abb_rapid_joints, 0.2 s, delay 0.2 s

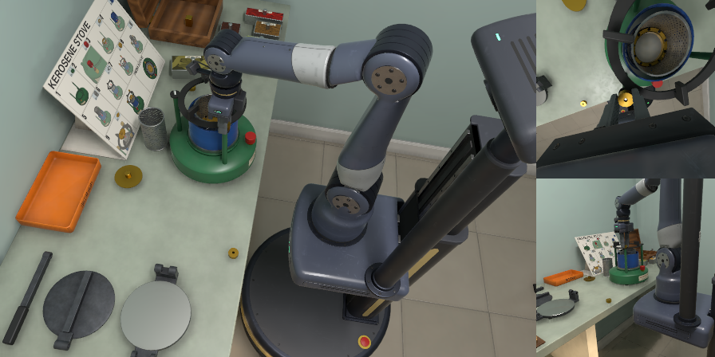R joints 17 9 97 0 74 168, 387 -102 234, 0 0 -100, -9 -100 0, 25. Torso joints 458. Base. Camera 266 554 1035, 0 -54 -84, -99 -13 9
MoveAbsJ [17.4,9.0,96.8,0.0,74.1,167.8], vmax, fine, tool0;
g_MoveTo 24.5;
Set_torso [458.2];
Set_base [0.0,0.0,0.0];

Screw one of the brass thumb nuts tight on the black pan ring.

MoveAbsJ [17.4,9.2,96.7,0.0,74.1,129.9], vmax, fine, tool0;
g_MoveTo 34.5;
